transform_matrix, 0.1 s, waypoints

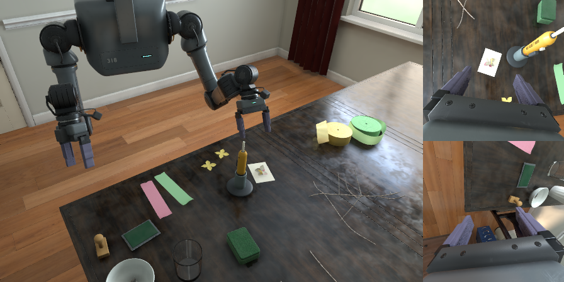R 468 -239 174, 46 0 -89, 73 58 37, 94. L 474 365 153, 50 1 -87, 3 -100 0, 94. Base. Camera 1293 -119 828, -74 28 -61, 35 94 1
right matrix: -0.513 0.725 0.460 0.468 0.816 0.578 -0.001 -0.239 -0.266 0.375 -0.888 0.174; gripper: 0.094
left matrix: 0.865 0.029 0.501 0.474 0.027 -1.000 0.011 0.365 0.501 0.003 -0.865 0.153; gripper: 0.094
base: 0.000 0.000 0.000

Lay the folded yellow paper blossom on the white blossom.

done
